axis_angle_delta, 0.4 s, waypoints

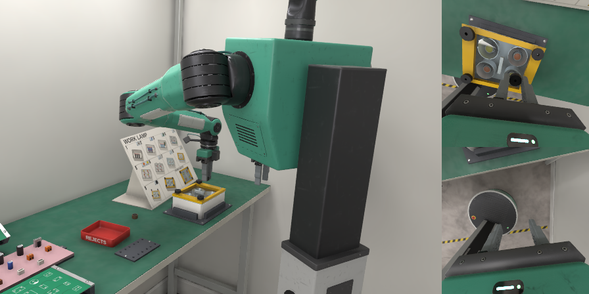R 345 -151 180, 0 0 -100, 50 -87 0, 56. L 574 -53 128, 0 1 -100, 56 -83 -1, 24. Base. Camera -737 696 635, 83 -51 -24, -51 -86 6

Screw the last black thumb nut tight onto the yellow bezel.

right position: 0.0 0.0 0.0; rotation: -1.00 0.04 -0.03 0.1
left position: -2.4 -5.3 0.5; rotation: -0.04 -0.04 1.00 10.1; gripper: 0.1
base: 0.0 0.0 0.0
